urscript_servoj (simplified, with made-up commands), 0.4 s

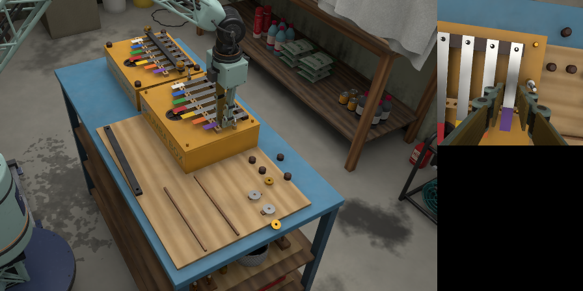R joints 19 37 87 0 56 -18, 827 -267 152, 0 0 -100, 0 -100 0, 27. Torso joints 17. Base. Camera 206 -1215 1072, 39 62 -68, 86 -51 3
servoj([0.3236, 0.6441, 1.5244, -0.0006, 0.9733, -0.3200])
rq_move(216)
set_torso([0.017])
set_base([0.000, 0.000, 0.0000])

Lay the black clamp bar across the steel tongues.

servoj([0.3237, 0.6331, 1.5165, -0.0003, 0.9923, -0.3247])
